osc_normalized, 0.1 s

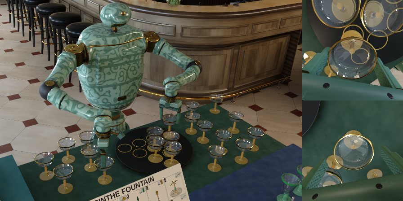R 523 -301 141, 0 0 -100, 86 -50 0, 110. L 439 139 170, 0 2 -100, -88 -48 -1, 88. Base. Camera 1699 -846 1136, -73 50 -47, 55 84 3

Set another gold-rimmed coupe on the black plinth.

[0.000, 0.000, 0.000, 0.000, 0.000, 0.000, -1.00, 0.000, 0.000, 0.000, 0.000, 0.000, 0.000, -0.53, 0.000, 0.000, 0.000]
